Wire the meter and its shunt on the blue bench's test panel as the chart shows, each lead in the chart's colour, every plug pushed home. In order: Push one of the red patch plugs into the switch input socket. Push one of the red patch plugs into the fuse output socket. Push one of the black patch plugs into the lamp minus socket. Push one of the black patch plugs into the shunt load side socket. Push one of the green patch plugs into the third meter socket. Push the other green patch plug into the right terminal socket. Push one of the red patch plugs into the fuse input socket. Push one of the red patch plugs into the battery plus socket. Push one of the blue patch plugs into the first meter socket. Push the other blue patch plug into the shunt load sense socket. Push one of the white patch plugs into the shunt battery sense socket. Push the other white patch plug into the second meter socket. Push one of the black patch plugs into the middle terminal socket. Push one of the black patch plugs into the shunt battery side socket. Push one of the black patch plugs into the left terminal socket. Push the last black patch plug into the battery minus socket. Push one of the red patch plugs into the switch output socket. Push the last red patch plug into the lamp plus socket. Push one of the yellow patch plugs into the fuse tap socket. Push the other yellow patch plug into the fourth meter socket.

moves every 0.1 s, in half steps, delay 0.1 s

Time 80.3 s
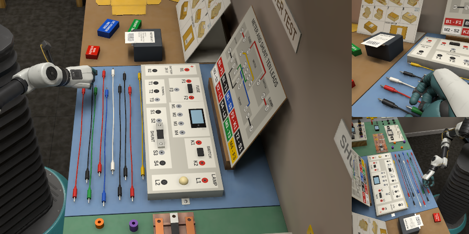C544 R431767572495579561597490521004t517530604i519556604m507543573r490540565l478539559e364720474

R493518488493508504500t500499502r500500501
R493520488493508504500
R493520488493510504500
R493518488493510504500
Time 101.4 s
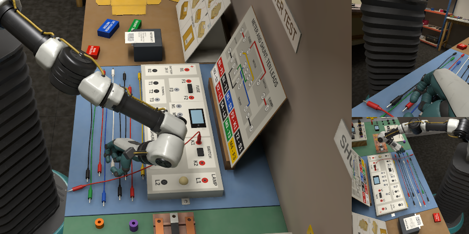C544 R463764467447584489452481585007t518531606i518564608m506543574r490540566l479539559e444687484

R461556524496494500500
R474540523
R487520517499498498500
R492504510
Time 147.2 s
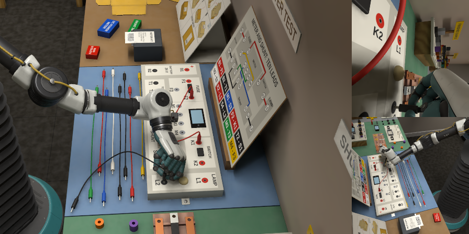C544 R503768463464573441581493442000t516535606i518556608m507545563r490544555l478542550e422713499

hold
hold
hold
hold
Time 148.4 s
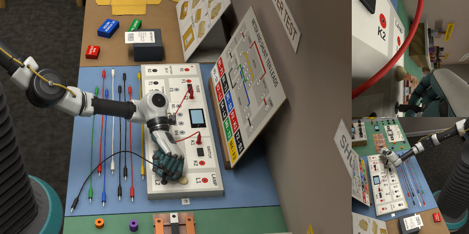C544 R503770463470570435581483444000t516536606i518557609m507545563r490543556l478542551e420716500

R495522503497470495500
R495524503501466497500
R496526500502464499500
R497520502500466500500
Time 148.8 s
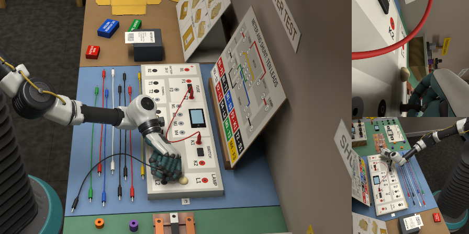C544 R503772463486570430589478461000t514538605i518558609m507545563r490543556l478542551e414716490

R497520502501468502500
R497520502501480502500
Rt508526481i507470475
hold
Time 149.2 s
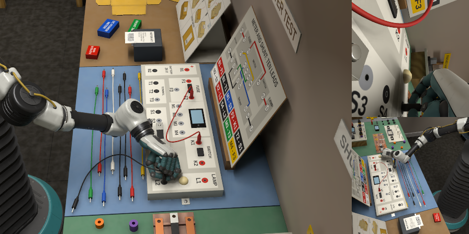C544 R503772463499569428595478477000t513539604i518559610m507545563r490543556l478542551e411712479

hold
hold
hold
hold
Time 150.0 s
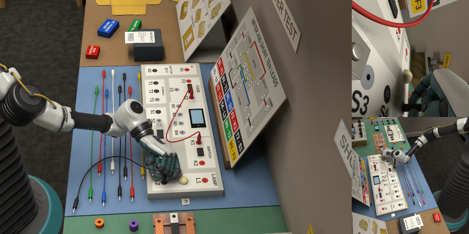C544 R503772463499569428595478477000t513539604i518559610m507545563r490543556l478542551e411712479

hold
hold
hold
hold
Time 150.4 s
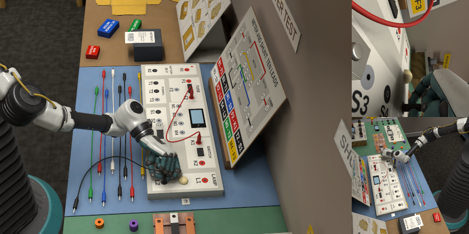C544 R503772463499569428595478477000t513539604i518559610m507545563r490543556l478542551e411712479

hold
R498506501i507470475
R499498503t508522486i506473479m500499501r500500501
R500496507501500502500t506509496i503486490m500499505r500500503l500500503
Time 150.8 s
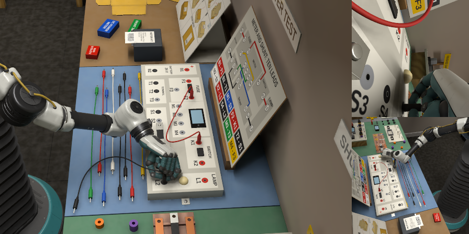C544 R503772463499570428595478477000t513539604i518559610m507545563r490543556l478542551e411712478

R501492513t505496501i500501497m500499506r500498508l501498506
R503482524t504492502i499505498m500498508r500498505l501498504
R504466533t504492502i499506498r500499504l500499502
R504442533m500500502r500500503l500500502
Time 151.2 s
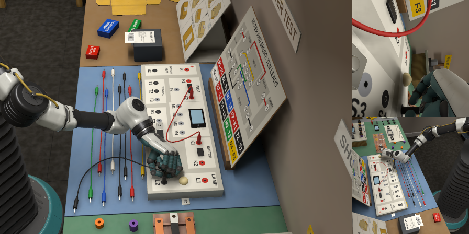C544 R504771466498570429595479477004t517533606i518561607m507543570r490541562l479540556e411710477

R505430530499498503500t501498500i500501500m500500502l500500502
R512434523500494514500m500501503
R517448516499490529500t500501500r500499501l500500501
R521456511500486538500r500499501l500500501
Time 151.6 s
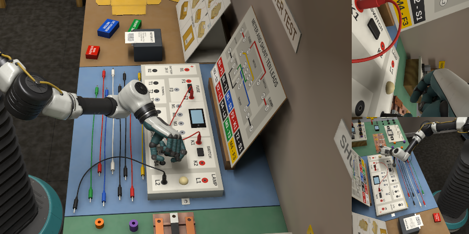C544 R506759471496570428597484480009t518530606i518564607m507543574r490541565l478540558e416700474

R519462512501484539500
R515464512503482538500
R508468509503482538500
R506472506504482537500l501499501
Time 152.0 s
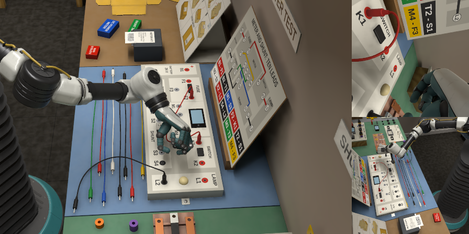C544 R510753473486568428599511491008t518530607i518564608m507544575r490540566l478540559e422690476

R502478503504480537500
R499480503506478536500
R494484501508478535500
R491486501508478535500
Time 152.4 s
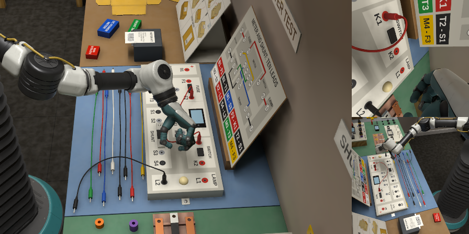C544 R511749473479566427593536505008t518531607i518564608m507544575r490540566l479539560e425686478

R488488500507478534500
R486490500508476532500
R483490499508476532500
R482488497508474532500
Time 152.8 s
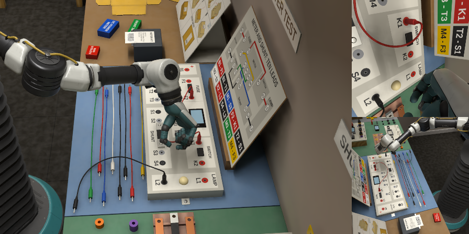C544 R510748473475564427581555521008t518531607i518564608m507544575r490540566l479539560e427684479

R477490498511474533500
R478488495511474533500
R475486494510474531500
R474488495512474530500
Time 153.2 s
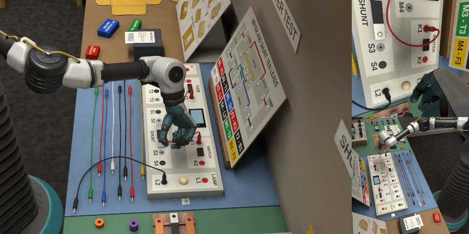C544 R507747472474563427561569538008t518531607i518564608m507544575r490540566l479539560e428684481

R471484492512474530500
R470486493514474529500
R469486491514472529500
R469482491511472529500
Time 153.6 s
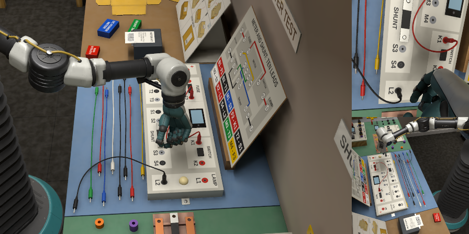C544 R503745471474564428538575553008t518531607i518564608m507544575r490540566l479539560e429684483

R466484491511472529500
R467486492511474526500
R470486493511478521500
R474488495508484516500
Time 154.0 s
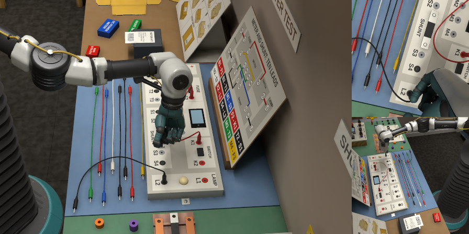C544 R498743469475565428513576564008t518531607i518564608m507544575r490540566l479539560e430684484

R480490498505490511500
R486492500
R489494502501498502500
hold
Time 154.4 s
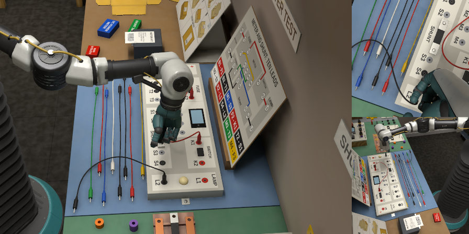C544 R496742468475566429504574567008t518531607i518564608m507544575r490540566l479539560e431684485

hold
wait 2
B503503496
B512511485
B523520473
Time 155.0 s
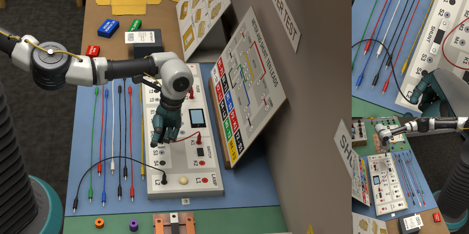C544 R496742467475566429504574567008t518531607i518564608m507544575r490540566l479539560e430684485

B528524468
B524521473
R488494507 B513511487
hold
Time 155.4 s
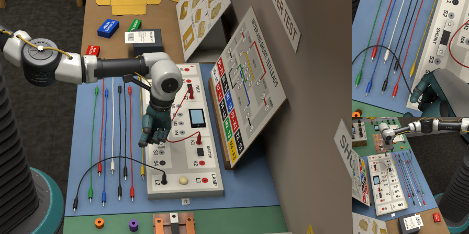C544 R487741468470566431509574566008t518531607i518564608m507544575r490540566l479539560e424684490

R496506479
hold
hold
hold
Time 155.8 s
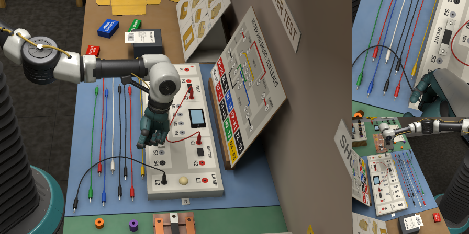C544 R487743466469566432510573567008t518531607i518564608m507544575r490540566l479539560e424684490

hold
hold
hold
hold
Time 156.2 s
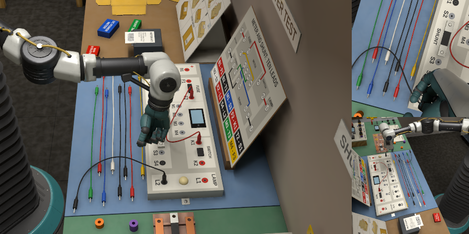C544 R487742468470566431509574567008t518531607i518564608m507544575r490540566l479539560e424684490

hold
R484500501503494505500
R477502500505488511500
R467506500508480516500
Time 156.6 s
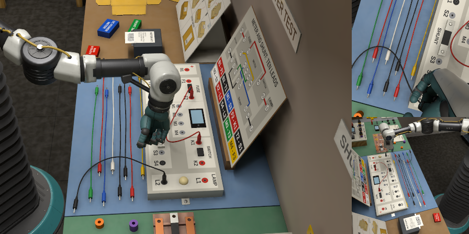C544 R487743467469566431508573567008t518531607i518564608m507544575r490540566l479539560e423684490

R461510498510474520500
R456510494509472522500
R456512494512470523500
R456512494512472523500
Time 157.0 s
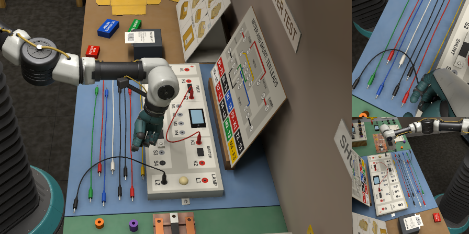C544 R481745466472566431488569571008t518531607i518564608m507544575r490540566l479539560e423684489

R456512494512472523500
R456514494512472523500
R456516494512470523500
R455518495512470523500
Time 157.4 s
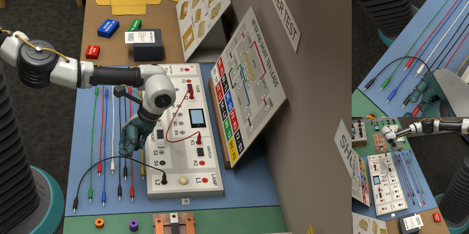C544 R475749464475568431463559572008t518531607i518564608m507544575r490540566l479539560e422685488

R455522495511470521500
R455524492513470520500
R455524492513470520500
R456526494513470520500
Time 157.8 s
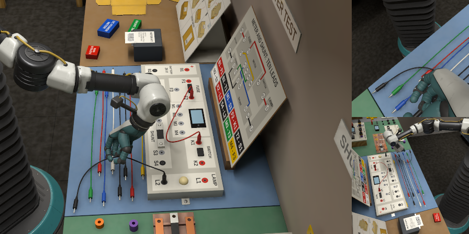C544 R468754462479570432441547566008t518531607i518564608m507544575r490540566l479539560e420686486

R456526494513470520500
R455526495513470520500
R455524495512470519500
R454524494512470519500
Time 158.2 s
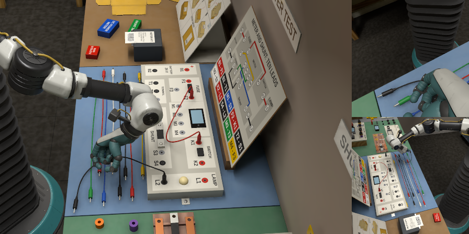C544 R460760461483573434422531555008t518531607i518564608m507544575r490540566l479539560e417687483

R455524492513470520500
R455524492513470520500
R454524494514470519500
R453522492513468518500
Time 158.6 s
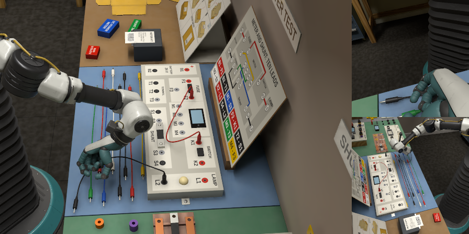C544 R452767459486577437409516539008t518531607i518564608m507544575r490540566l479539560e415687481

R455522492513468518500
R458522493512472516500
R462520495511476514500
R469512496508482509500
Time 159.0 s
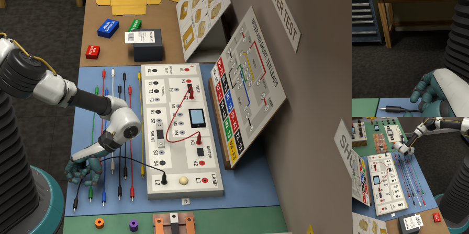C544 R444773457490581442402502520008t518531607i518564608m507544575r490540566l479539560e413685478

R477506498506488506500
R488500500502494503500
hold
hold
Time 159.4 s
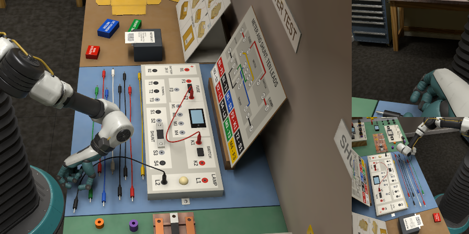C544 R440775456491583444401496510008t518531607i518564608m507544575r490540566l479539560e412684477

R497492502500500500500
hold
hold
hold
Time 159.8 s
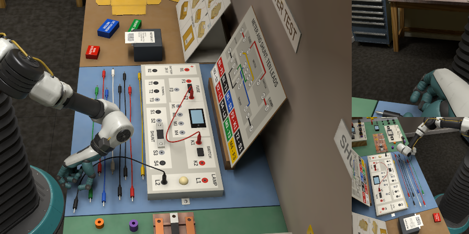C544 R440775456491583444401495510008t518531607i518564608m507544575r490540566l479539560e412684477

hold
hold
R496492500
R494490501
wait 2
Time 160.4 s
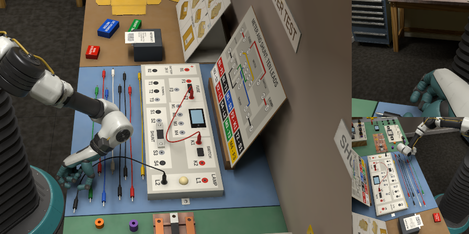C544 R440775456491583444401496510008t518531607i518564608m507544575r490540566l479539560e413683477

hold
R496512482501492494500
R496530463505486490500
R497534464506486487500
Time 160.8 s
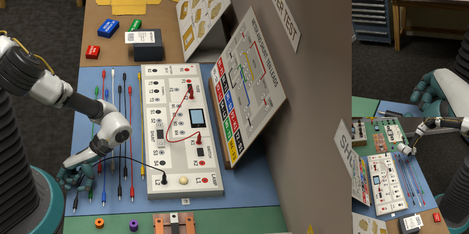C544 R440777454494583445400497507008t518531607i518564608m507544575r490540566l479539560e413682477

R497526480506490487500
R495516496503494493500
R489510502499494498500
R490504504498496501500
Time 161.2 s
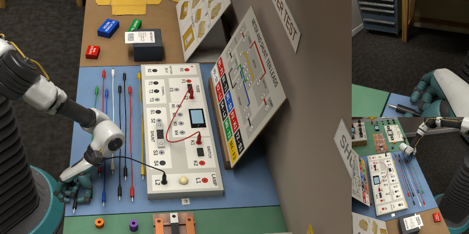C544 R440783450502585447400503501008t518531607i518564608m507544575r490540566l479539560e410683475

hold
hold
R497496502r500501500
Ri499501501
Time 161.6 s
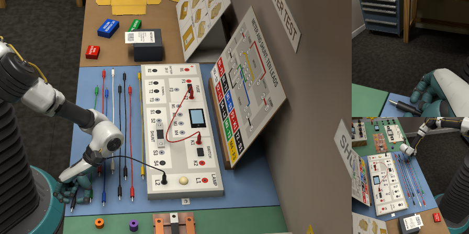C544 R439784450503585447400503499007t518531607i518563607m507544575r490540566l479539560e409685474

hold
Ri499501502
Ri499502502
hold
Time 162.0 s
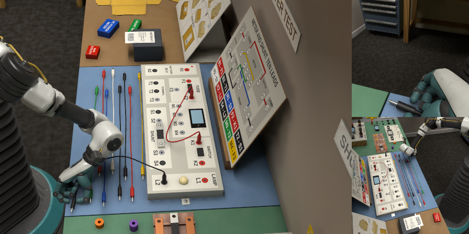C544 R439784450503585447400503499007t518531607i518562607m507544575r490540566l479539560e409685474

Rt499505500i500496501
hold
Ri501495500
Ri500495500
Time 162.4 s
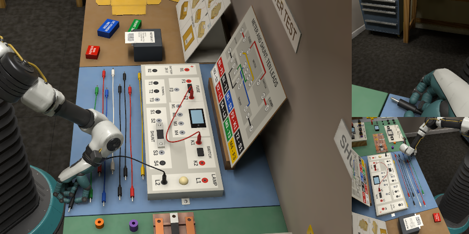C544 R439783450503585447400503499002t517535607i518560608m507544575r490540566l479539560e409685474

Rt500499499i500498499
Rt501503497i501495497m500500498r500500498l500501498
Rt502507496i502492496m500500497r500500497l501500497
Rt502509496i502491496m500500497l501500497
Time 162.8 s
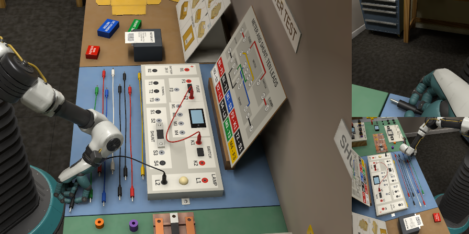C544 R439784450503585447400503499001t517535606i519558607m507544574r490541565l479539559e409686474

R499496503t501508496m500500497r500500497l501500497
Rt501509496i501492496m500500497r500500497
R499492503m500500497r500500497l500500498
R499484503498502501500m500500497r500500497l500500498
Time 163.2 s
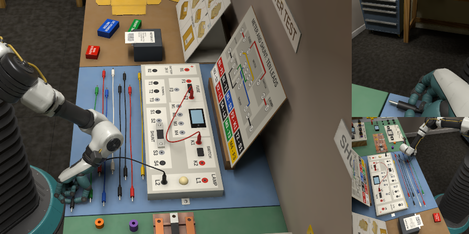C544 R439784450503585447400503499000t518536605i519557607m507544570r490541562l479539556e409686474

R498474504496502505500
R498466504494502509500t501505497i501494497m500500497r500501497l500501498
R498464504492504510500t501503499i500496499m500500497l500501498
R498466504492504510500m500500497r500501498
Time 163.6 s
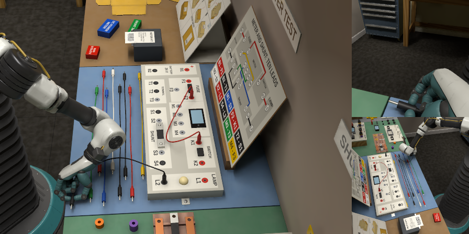C544 R439780450499583445400499500000t517535606i519557607m507544566r490541559l479540553e411683475

R497472502495504508500i500496498m500501498r500501498l500501499
R497482502
hold
hold
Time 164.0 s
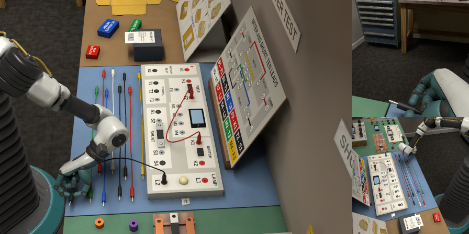C544 R439776450494582443400495503001t518535606i518557608m507545564r490542557l478541552e412682476

R505488504495506496500t500505497i501495497
R514480508490514492500t501508496i502493496
R525472513485522488500i502492496r499501500
R530466514483528484500t501508496m500500499l500501499
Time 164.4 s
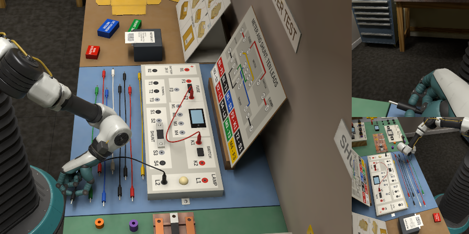C544 R441775451493580440400498509000t517535606i519557608m507545564r490542557l478541552e412683476

R531462516482532483500r500501499
R529462517482534483500
R528462518482534483500
R527464516483532484500
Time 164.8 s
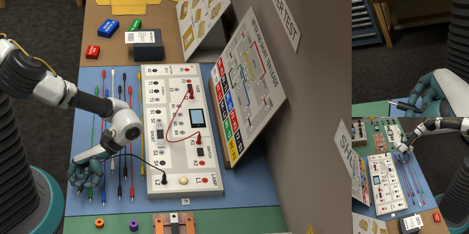C544 R447768453488573433405512530000t517535606i520557608m507545563r490543556l478542551e413685478

R527462516484532482500
R525464517484532482500
R527462516483532480500
R525466517484532482500
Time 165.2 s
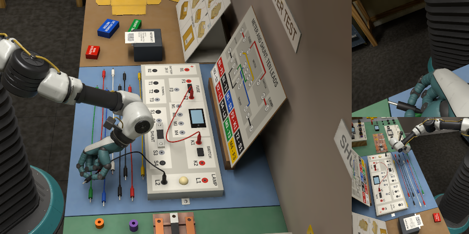C544 R453762456481567429416527548000t517535606i520557608m507545563r490543556l478542551e415687481

R527464516483532480500
R525468517483532480500
R526466515482530478500
R525470513485530479500
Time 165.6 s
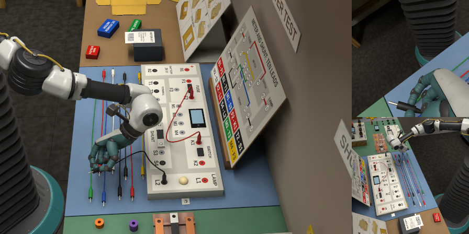C544 R459756458473562426433543561000t517535606i520557608m507545563r490543556l478542551e417687484

R526470512484530477500
R524474516484530477500
R524474516484530477500
R526476515485530476500
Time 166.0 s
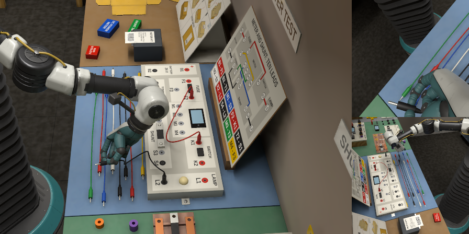C544 R465751461467558426454559566000t517535606i520557608m507545563r490543556l478542551e419686486

R525478513485530476500
R523480514485530476500
R523482514485530476500
R523484514485528476500
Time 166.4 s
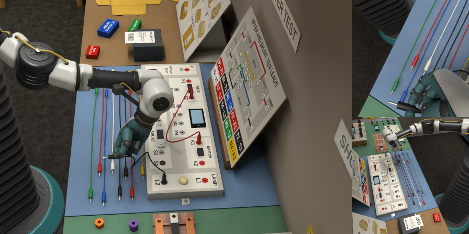C544 R471748463461557428478571567000t517535606i520557608m507545563r490543556l478542551e421686487

R524486516484528475500
R524486516484528475500
R525488513484530475500
R525490513487528475500
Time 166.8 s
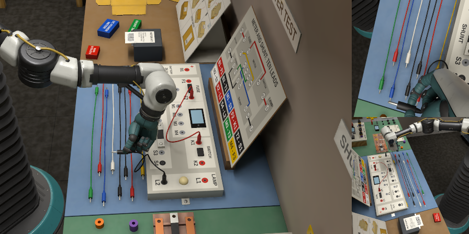C544 R477746465456556430504579561000t517535606i520557608m507545563r490543556l478542551e422684488

R523492514487528475500
R523494514486528473500
R523494514486528473500
R523494514486528473500
